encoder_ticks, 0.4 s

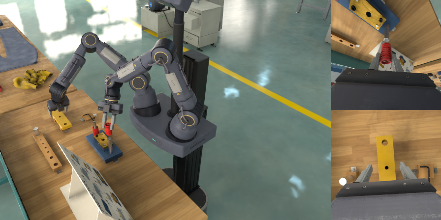R joints 44 40 34 95 -79 68 -58, 461 -471 95, -4 -45 -89, -100 7 0, 78. L joints -60 39 -7 105 -42 58 110, 380 -48 203, 40 24 -88, -51 86 0, 31. Torso joints 578. Base. Camera 911 948 1087, -55 -60 -58, -75 66 2
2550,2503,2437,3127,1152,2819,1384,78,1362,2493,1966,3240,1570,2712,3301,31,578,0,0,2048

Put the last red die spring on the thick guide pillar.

2551,2503,2437,3127,1152,2819,1384,78,1362,2506,1960,3261,1553,2674,3317,0,578,0,0,2048
